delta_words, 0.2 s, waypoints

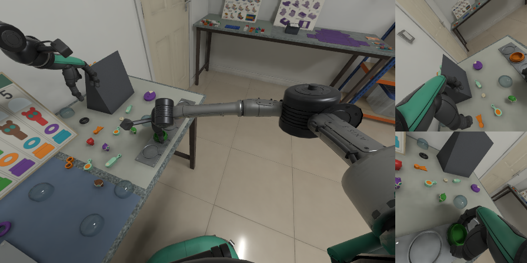R -138 467 387, -2 100 -1, -39 1 92, 50, tips 15 12 125, 24 77 126, 6 77 125, -10 42 58, -22 41 53. L -360 301 436, -1 100 1, -10 1 -99, 64, tips 15 -7 124, 24 -86 126, 6 -86 125, -10 -40 66, -21 -39 60. Base. Head -14 42. Camera 493, 2 75 66, 100 -3 0

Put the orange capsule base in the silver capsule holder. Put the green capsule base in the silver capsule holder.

R down 1 tipaway 0 open 5t500497500i500504500m500504500r500499501l500500500 L right 0 open 1t500500500i500500500m500499500r500500500l500500499 B500500500
